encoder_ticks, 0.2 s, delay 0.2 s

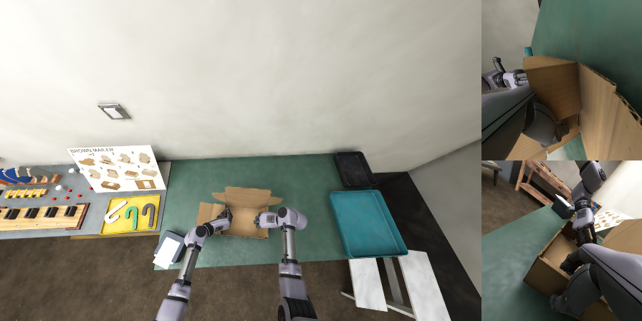R joints -1 -8 82 32 -84 -98, 337 -100 31, 0 5 -100, -6 100 5, 35, tips 15 23 124, 23 72 125, 5 73 125, -13 71 122, -33 70 110. L joints -19 -5 90 59 -42 -160, 374 114 37, 85 -1 -52, 10 98 15, 0, tips 15 -40 123, 21 -54 126, 5 -51 123, -11 -47 121, -28 -49 110. Torso joints 658. Base. Head 8 62. Camera 224 9 952, 47 7 -88, 14 -99 0
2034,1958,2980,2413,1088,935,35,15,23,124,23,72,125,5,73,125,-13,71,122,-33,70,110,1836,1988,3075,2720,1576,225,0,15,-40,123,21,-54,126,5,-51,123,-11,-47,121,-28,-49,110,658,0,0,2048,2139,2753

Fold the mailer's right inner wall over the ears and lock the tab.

2032,1956,2982,2412,1088,936,14,16,36,121,23,64,124,5,68,124,-13,68,121,-32,67,110,1840,2002,3053,2773,1584,168,0,19,-70,107,19,-33,116,5,-45,121,-11,-43,120,-28,-50,110,657,0,0,2048,2140,2753
